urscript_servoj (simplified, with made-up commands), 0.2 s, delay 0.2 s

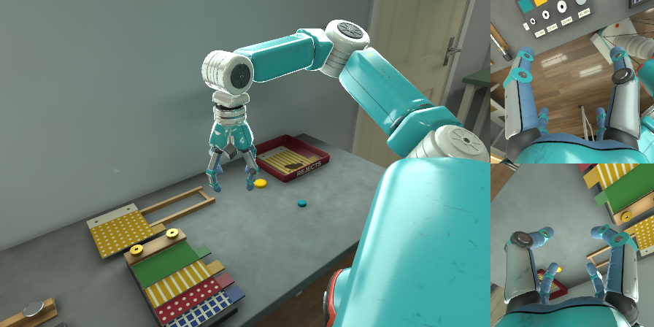R joints 114 62 -85 109 117 -87 84, 413 -173 171, 1 0 -100, 97 -26 1, 74, tips 0 -44 123, 44 0 123, 0 44 123, -44 0 123. L joints 119 78 -78 85 -62 115 -52, 429 358 320, 0 0 -100, 0 -100 0, 126, tips 0 73 123, 73 0 123, 0 -73 123, -73 0 123. Torso joints 360. Base. Camera 118 292 519, 43 -75 -50, -88 -48 -4
right: servoj([1.9873, 1.0756, -1.4788, 1.8946, 2.0335, -1.5219, 1.4615])
right: rq_move(105)
right: set_thumb([0.000, -0.044, 0.123])
right: set_index([0.044, 0.000, 0.123])
right: set_middle([0.000, 0.044, 0.123])
right: set_ring([-0.044, 0.000, 0.123])
left: servoj([2.0785, 1.3656, -1.3647, 1.4833, -1.0859, 2.0154, -0.9047])
left: rq_move(0)
left: set_thumb([0.000, 0.073, 0.123])
left: set_index([0.073, 0.000, 0.123])
left: set_middle([0.000, -0.073, 0.123])
left: set_ring([-0.073, 0.000, 0.123])
set_torso([0.360])
set_base([0.000, 0.000, 0.0000])

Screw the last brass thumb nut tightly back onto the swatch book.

right: servoj([1.9843, 1.0725, -1.4807, 1.8908, 2.0310, -1.5202, 1.4621])
set_base([0.000, 0.000, -0.0002])
